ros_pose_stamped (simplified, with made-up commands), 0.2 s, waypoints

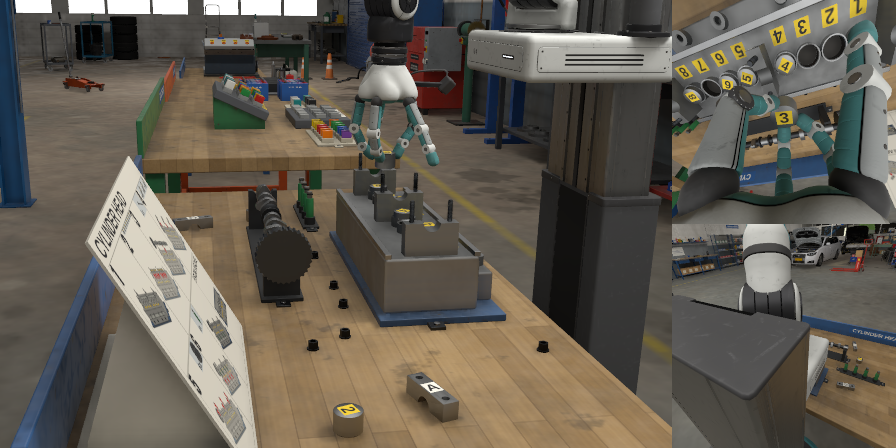R 405 208 227, 1 -1 -100, 95 32 1, 29, tips 0 -22 145, 97 -32 142, 13 19 146, -13 18 145, -94 -30 144. Base. Camera 710 1524 466, -16 -95 -26, -99 16 1
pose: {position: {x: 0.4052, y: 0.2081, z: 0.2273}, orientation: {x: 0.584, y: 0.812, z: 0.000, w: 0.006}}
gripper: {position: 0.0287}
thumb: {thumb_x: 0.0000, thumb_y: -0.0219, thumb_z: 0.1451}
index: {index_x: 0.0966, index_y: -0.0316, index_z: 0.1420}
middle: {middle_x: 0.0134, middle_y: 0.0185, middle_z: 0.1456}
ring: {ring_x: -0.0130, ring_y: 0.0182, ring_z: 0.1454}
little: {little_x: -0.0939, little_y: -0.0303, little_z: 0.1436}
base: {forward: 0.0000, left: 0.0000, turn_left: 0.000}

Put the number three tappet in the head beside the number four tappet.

pose: {position: {x: 0.3807, y: 0.2500, z: 0.2064}, orientation: {x: 0.584, y: 0.812, z: 0.001, w: 0.002}}
gripper: {position: 0.0139}
thumb: {thumb_x: 0.0000, thumb_y: -0.0036, thumb_z: 0.1342}
index: {index_x: 0.0966, index_y: -0.0315, index_z: 0.1420}
middle: {middle_x: 0.0031, middle_y: 0.0042, middle_z: 0.1364}
ring: {ring_x: -0.0029, ring_y: 0.0040, ring_z: 0.1363}
little: {little_x: -0.0936, little_y: -0.0302, little_z: 0.1437}
base: {forward: -0.0001, left: 0.0002, turn_left: 0.000}
